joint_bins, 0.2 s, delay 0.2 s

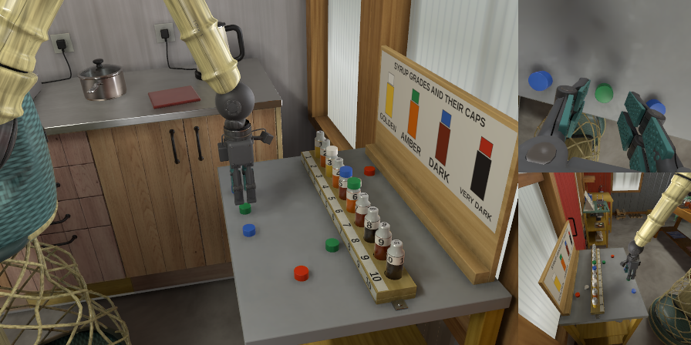R joints 145 0 -15 127 25 -21 -13, 567 -335 921, 0 0 -100, -39 -92 0, 50. Torso joints 636. Base. Camera 126 -1179 1497, 44 76 -49, 84 -53 -7

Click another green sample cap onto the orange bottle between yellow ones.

124 130 129 127 128 132 128 115 128 128 128 128
